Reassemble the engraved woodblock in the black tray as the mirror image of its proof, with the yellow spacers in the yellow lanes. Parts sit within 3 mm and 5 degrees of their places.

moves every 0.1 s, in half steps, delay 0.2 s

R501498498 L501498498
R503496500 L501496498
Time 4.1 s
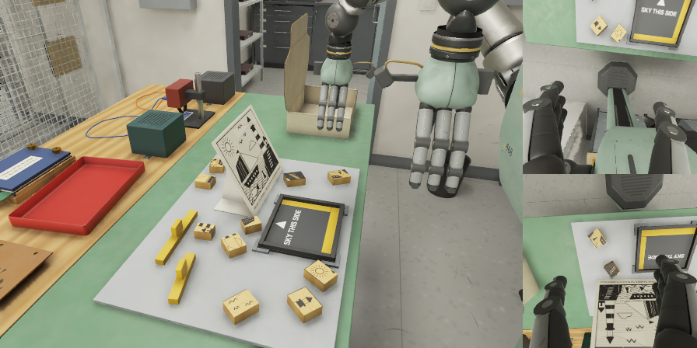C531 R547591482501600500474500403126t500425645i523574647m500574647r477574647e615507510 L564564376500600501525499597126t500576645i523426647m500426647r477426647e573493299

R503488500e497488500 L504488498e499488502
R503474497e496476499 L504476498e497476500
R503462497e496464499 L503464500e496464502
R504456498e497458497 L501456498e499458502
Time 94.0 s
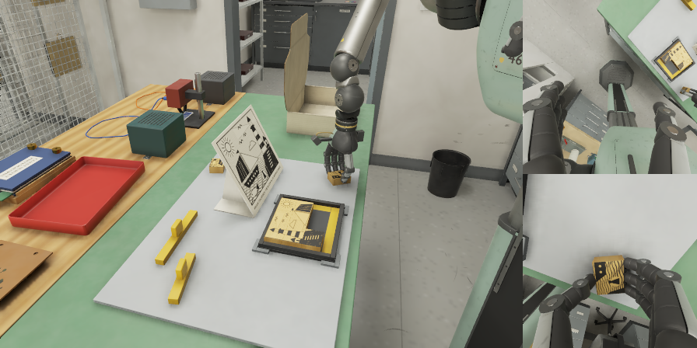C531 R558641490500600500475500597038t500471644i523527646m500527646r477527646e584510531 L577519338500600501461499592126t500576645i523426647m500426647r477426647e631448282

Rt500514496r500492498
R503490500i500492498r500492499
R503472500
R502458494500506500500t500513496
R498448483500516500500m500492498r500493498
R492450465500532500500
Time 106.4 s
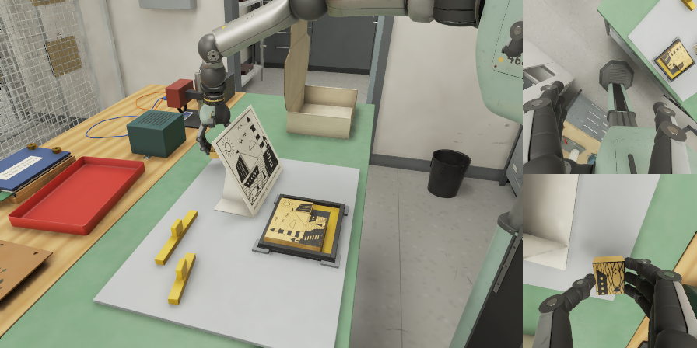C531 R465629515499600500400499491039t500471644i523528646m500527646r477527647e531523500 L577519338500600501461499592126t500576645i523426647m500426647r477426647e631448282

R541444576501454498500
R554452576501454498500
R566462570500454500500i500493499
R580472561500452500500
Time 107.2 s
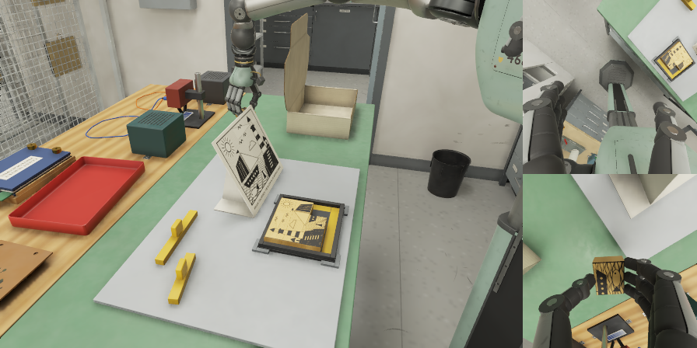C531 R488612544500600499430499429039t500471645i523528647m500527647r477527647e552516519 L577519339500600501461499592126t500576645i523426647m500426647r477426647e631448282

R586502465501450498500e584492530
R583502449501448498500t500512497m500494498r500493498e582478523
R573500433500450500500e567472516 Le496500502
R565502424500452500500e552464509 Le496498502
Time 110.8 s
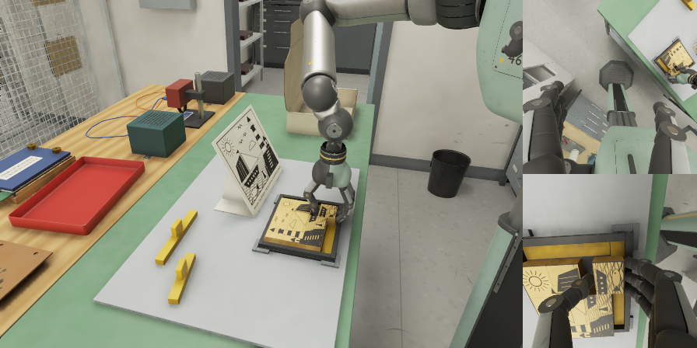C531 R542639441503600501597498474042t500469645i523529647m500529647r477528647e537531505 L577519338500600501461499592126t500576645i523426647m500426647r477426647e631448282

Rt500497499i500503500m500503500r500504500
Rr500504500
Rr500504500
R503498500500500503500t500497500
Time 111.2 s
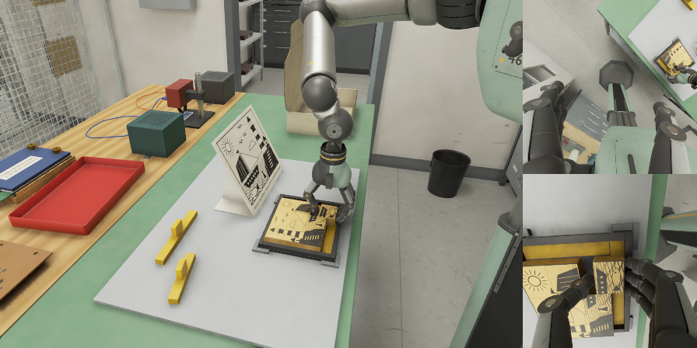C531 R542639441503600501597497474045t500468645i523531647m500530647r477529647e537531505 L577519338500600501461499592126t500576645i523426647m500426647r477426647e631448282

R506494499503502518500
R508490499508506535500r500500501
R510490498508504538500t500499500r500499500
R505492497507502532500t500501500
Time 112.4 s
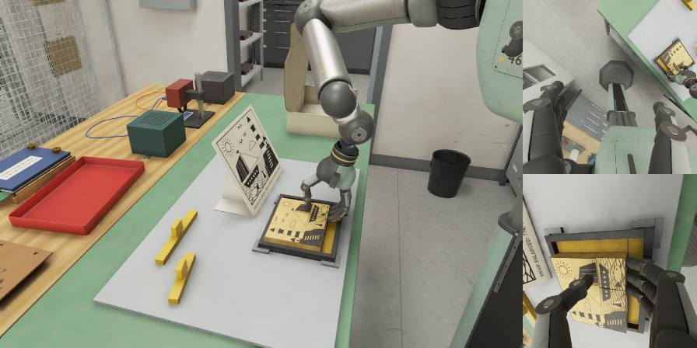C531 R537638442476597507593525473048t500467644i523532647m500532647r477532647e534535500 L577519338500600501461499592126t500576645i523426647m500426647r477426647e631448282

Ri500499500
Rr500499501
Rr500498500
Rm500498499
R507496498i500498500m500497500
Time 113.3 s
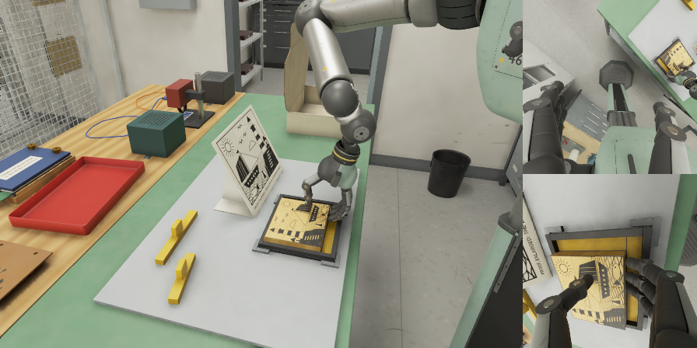C531 R538636441475597507593526473046t500467644i523532647m500530647r477531647e534535500 L577519338500600501461499592126t500576645i523426647m500426647r477426647e631448282

R479480485505484497500t500500501
R453486469508470494500i500501500e475484477
R429490454509456492500e471480469
R411494445509446489500e471482463
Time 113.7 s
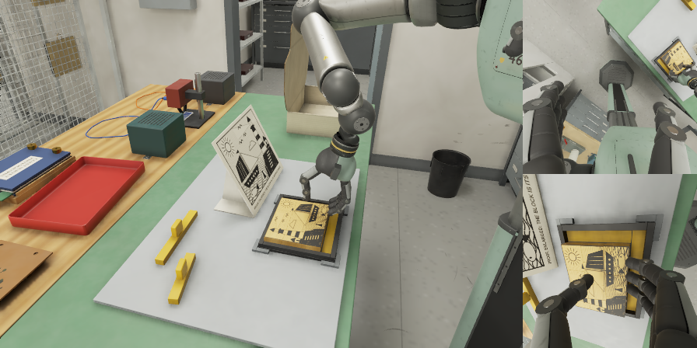C531 R536631439476597507594525478047t500467644i523531646m500531647r477532647e532533499 L577519338500600501461499592126t500576645i523426647m500426647r477426647e631448282

R400496439510438488500
R396496435510434488500
R397496436509436489500
R397496436506436489500
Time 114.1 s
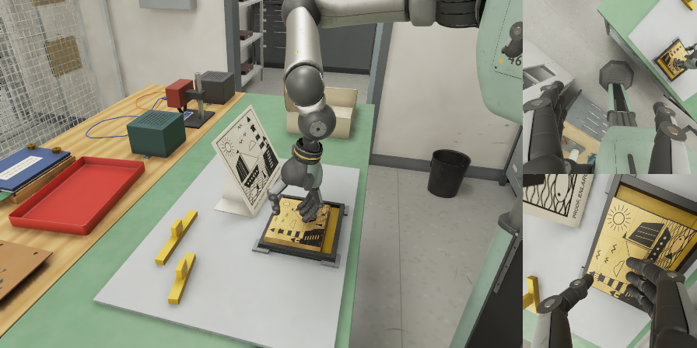C531 R515630426483598505596516524047t500466645i523532647m500532647r477532647e525529490 L577519338500600501461499592126t500576645i523426647m500426647r477426647e631448282

R397496436506434489500e464486424
R400498439505434491500
R397496436503434490500
R397498436502434491500
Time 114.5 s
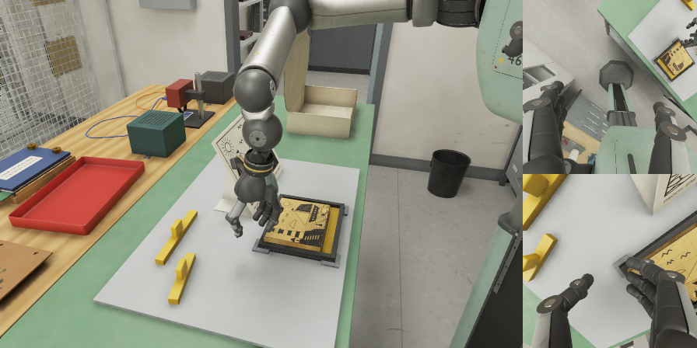C531 R492630412490599503574505567047t500466645i523532647m500532647r477532647e517527476 L577519338500600501461499592126t500576645i523426647m500426647r477426647e631448282

R397498439501436493500
R411500447501442493500
R423500455499450494500
R446500468500466497500
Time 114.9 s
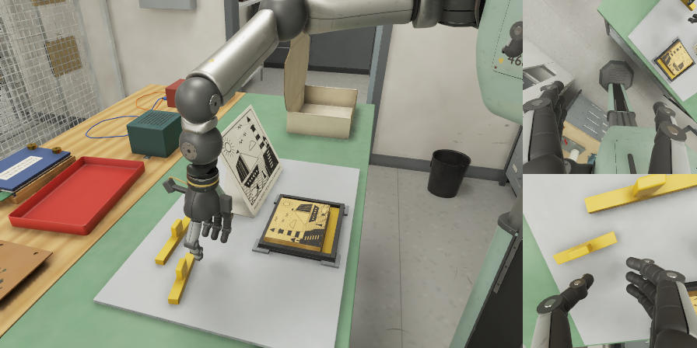C531 R469630397497600501534500594047t500466645i523532647m500532647r477532647e512526453 L577519338500600501461499592126t500576645i523426647m500426647r477426647e631448282

R470500483498480499500
R488500495499490502500
R497498503
hold
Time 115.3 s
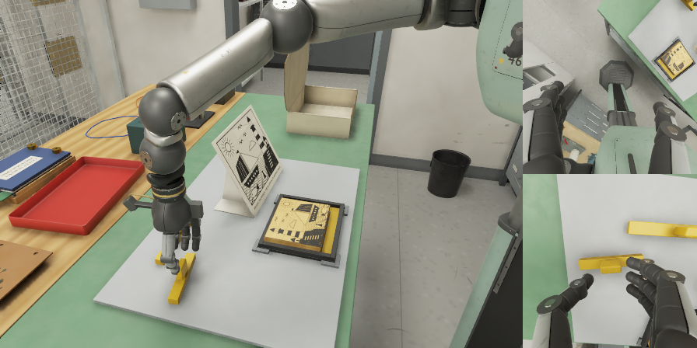C531 R459630391501600500511500599047t500466645i523532647m500532647r477532647e513527433 L577519338500600501461499592126t500576645i523426647m500426647r477426647e631448282

hold
hold
hold
hold
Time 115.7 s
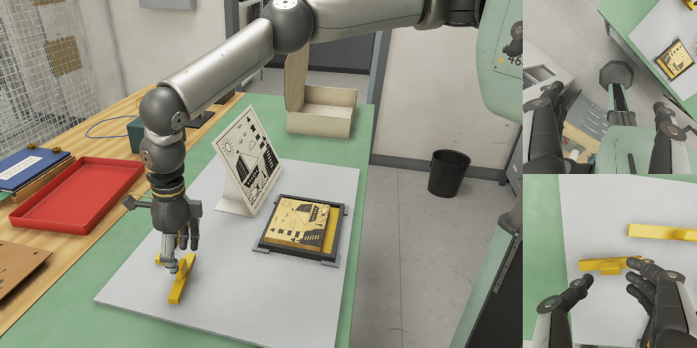C531 R458630391500600500510500599047t500466645i523532647m500532647r477532647e513527432 L577519338500600501461499592126t500576645i523426647m500426647r477426647e631448282

hold
R505498504
hold
hold
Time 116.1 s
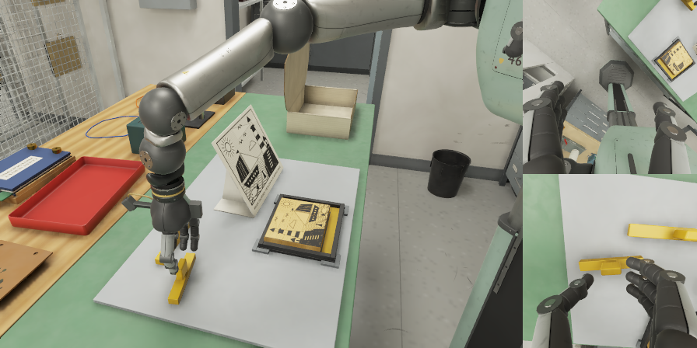C531 R458630391500600500510500599047t500466645i523532647m500532647r477532647e513527433 L577519338500600501461499592126t500576645i523426647m500426647r477426647e631448282

R503498500
R504506498
R506520499501500498500
R506528502
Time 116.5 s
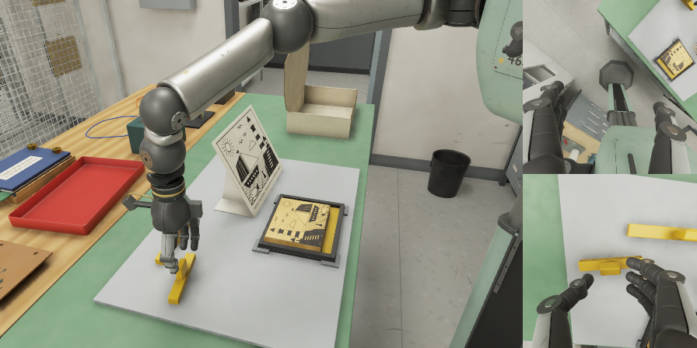C531 R458630391500600500510500599047t500466645i523532647m500532647r477532647e513527433 L577519338500600501461499592126t500576645i523426647m500426647r477426647e631448282

R504528501
R504522501t500504500i500496500m500497500r500496500
R504514501t500508500i500493500m500493500r500493500
R503508503t500506500i500490500m500490500r500490500
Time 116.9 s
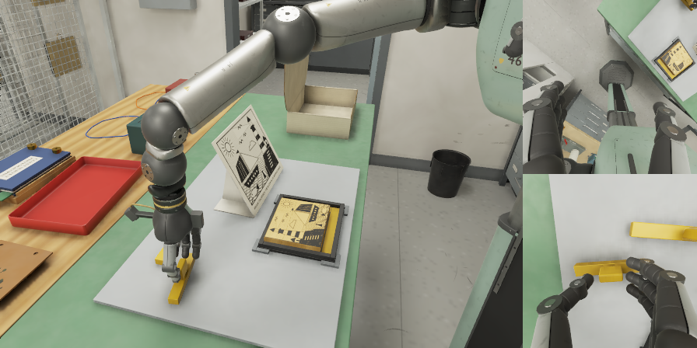C531 R459637391500600500510500599047t500467645i523532647m500531647r477532647e514531429 L577519338500600501461499592126t500576645i523426647m500426647r477426647e631448282

Rt500506500i500495500m500495500r500495500
R504498501t500506500i500495500m500495500r500495500
Rt500507498i500498499m500498499r500498499
Rt500515495i500494498m500492498r500494498
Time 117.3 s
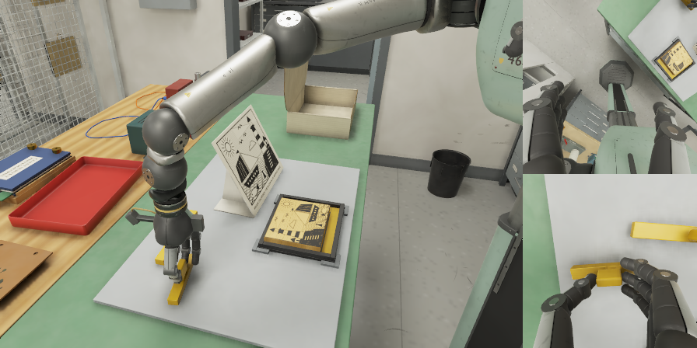C531 R459638391500600500510500599034t500473645i523524647m500524647r477524647e514533428 L577519338500600501461499592126t500576645i523426647m500426647r477426647e631448282

R503488503t500519492i500492497m500489496r500492497
R503470503t500515494i500494498r500494498
R504456501t500512496i500495499m500484496r500495499
R506448502t500508498i500498500r500498500
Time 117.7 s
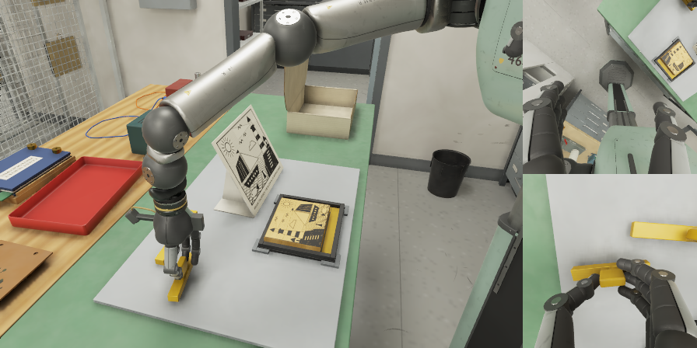C531 R459638391500600500510500599031t500478644i523519645m500527647r477519645e514532429 L577519338500600501461499592126t500576645i523426647m500426647r477426647e631448282

R509452508500504500500i500500501r500500501
R519466518500512500500t500507499m500487498
R537478533500524500500t500506499i500501501r500501501
R559484554500538500500t500505499i500502501m500489498r500502501
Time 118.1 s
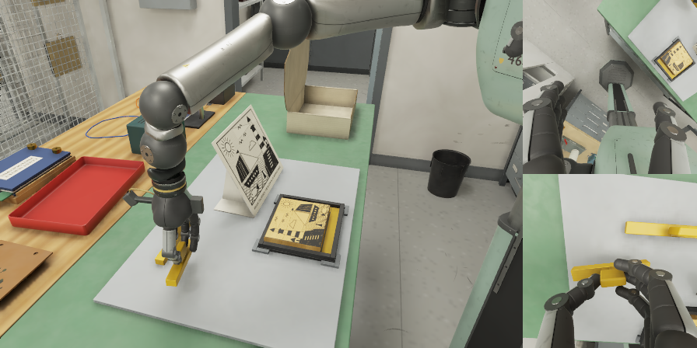C531 R460627392500600500513500599031t500479644i523515645m500527647r477515645e512526434 L577519338500600501461499592126t500576645i523426647m500426647r477426647e631448282

R578490572498550499500t500503499i500503500m500490497r500503500
R591494585498560499500t500502500i500503501m500491498r500503501e518498626
R598498589498564499500t500501500i500503501m500492498r500503501
R599500587500564500500
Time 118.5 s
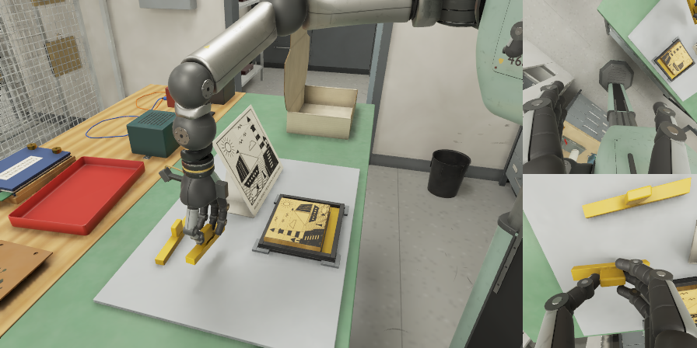C531 R471625402500600500538500592031t500478645i523517645m500527648r477517645e512524456 L577519338500600501461499592126t500576645i523426647m500426647r477426647e631448282

R599500587501564498500
R599498587500566497500t500502499i500501500r500501500
R599500587500566497500
R598500589498564499500
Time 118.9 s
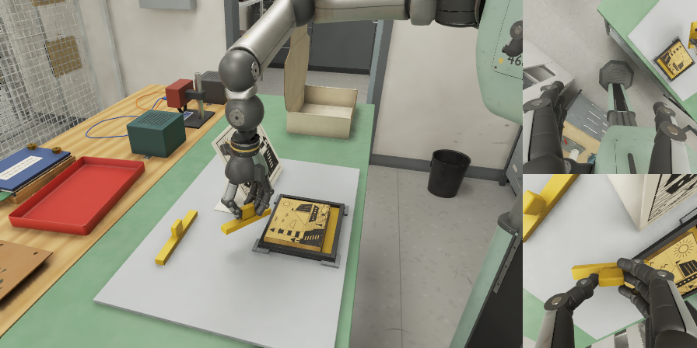C531 R494624425499600500581500559032t500476645i523519646m500526647r477519646e520524483 L577519338500600501461499592126t500576645i523426647m500426647r477426647e631448282

R600500590498564499500t500504499m500492498
R599498587500564497500t500506499i500499500m500491498r500499500
R593502582501562498500t500507498i500498499r500498499
R581508572500554500500
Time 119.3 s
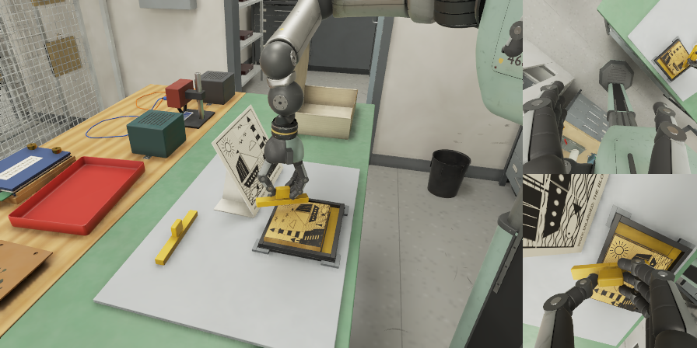C531 R516625444500600499599500513032t500475645i523520646m500525647r477520646e536524506 L577519338500600501461499592126t500576645i523426647m500426647r477426647e631448282

R565512556500542500500
R543516536500528497500
R522520518500514497500
R508522506
